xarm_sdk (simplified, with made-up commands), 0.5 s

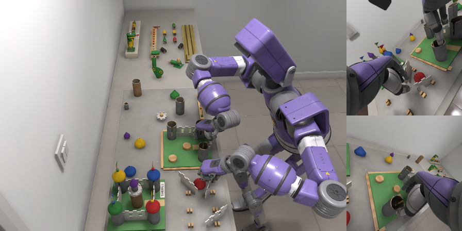R 400 37 978, -1 0 -100, 50 -87 0, 56, tips 15 11 125, 24 82 125, 6 82 125, -10 40 66. L 430 228 970, 0 0 -100, -83 55 0, 14, tips 15 -32 125, 24 -61 126, 6 -61 125, -10 -40 66. Base. Camera 715 859 1976, -15 -70 -69, -97 23 -2
right.set_servo_cartesian([400.4, 36.7, 977.6, -179.8, 0.3, 29.8])
right.set_gripper_position(495)
right.move_thumb(14.9, 11.1, 124.5)
right.move_index(23.9, 82.0, 125.4)
right.move_middle(6.5, 82.1, 125.3)
right.move_ring(-10.0, 40.0, 65.9)
left.set_servo_cartesian([429.8, 228.4, 969.8, 179.8, 0.0, -123.5])
left.set_gripper_position(127)
left.move_thumb(14.7, -32.0, 124.9)
left.move_index(23.8, -61.4, 125.6)
left.move_middle(5.7, -61.4, 125.0)
left.move_ring(-10.0, -39.9, 65.8)
base.move(0.0, 0.0, 0.0)

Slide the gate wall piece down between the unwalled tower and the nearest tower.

right.set_servo_cartesian([407.3, -72.6, 990.3, -179.8, 0.0, 24.9])
right.set_gripper_position(499)
right.move_thumb(14.9, 10.6, 124.5)
right.move_index(23.9, 82.2, 125.5)
right.move_middle(6.4, 81.6, 125.3)
right.move_ring(-10.0, 40.1, 65.4)
left.set_servo_cartesian([423.5, 212.0, 942.7, 179.9, 0.0, -123.5])
left.move_thumb(14.7, -31.4, 124.5)
left.move_index(23.8, -61.3, 125.6)
left.move_ring(-10.0, -40.1, 65.7)
